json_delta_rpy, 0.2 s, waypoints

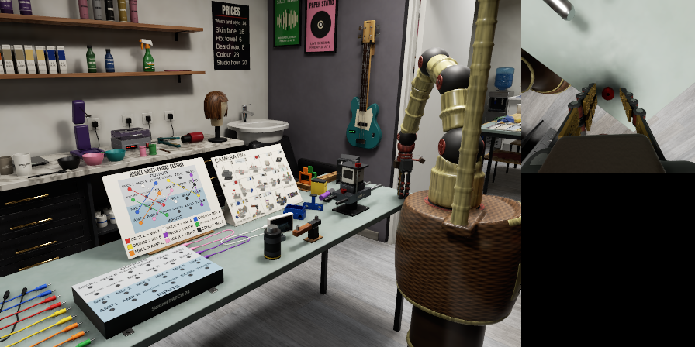R 360 -461 28, 0 0 -100, 61 -80 0, 46. Base. Camera -240 1340 629, 61 -74 -27, -77 -64 -1

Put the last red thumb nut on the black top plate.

{"arm": {"position": {"x": -0.1, "y": 0.2, "z": 0.0}, "grip": 0.09}, "base": {"forward": -0.1, "left": -0.6, "turn_left": 0.0}}
